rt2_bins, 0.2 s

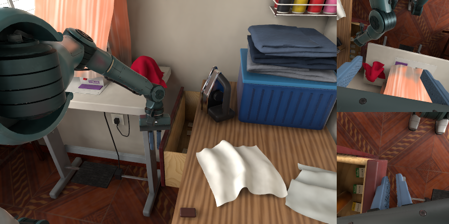R 438 -278 177, -26 -3 -96, -35 94 7, 13. L 412 -61 810, 0 0 -100, 0 100 0, 110. Camera -189 -486 784, 80 19 -57, 22 -98 -3

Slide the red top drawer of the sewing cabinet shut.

0 127 112 127 105 132 146 222 128 128 128 128 128 128 0
